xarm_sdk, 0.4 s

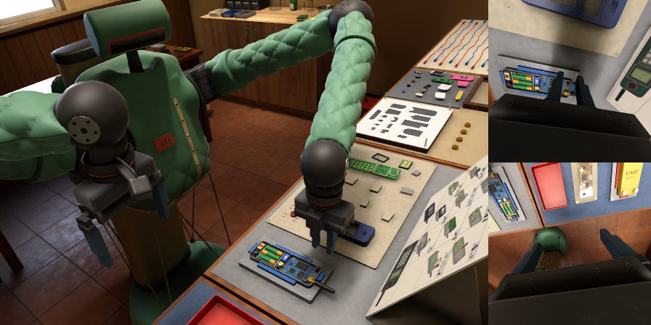R 529 -438 260, 0 0 -100, 0 -100 0, 110. L 712 -141 61, 0 0 -100, 100 -6 0, 24. Camera 954 -671 659, -53 65 -54, 81 57 -11
right.set_servo_cartesian([528.7, -438.0, 260.3, -179.8, 0.1, 0.1])
right.set_gripper_position(850)
left.set_servo_cartesian([712.0, -140.6, 60.7, -180.0, -0.2, 86.3])
left.set_gripper_position(185)

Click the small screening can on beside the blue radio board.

right.set_servo_cartesian([528.7, -438.1, 259.8, -179.9, 0.1, 0.1])
left.set_servo_cartesian([668.8, -42.1, 66.5, -179.7, -0.2, 83.9])
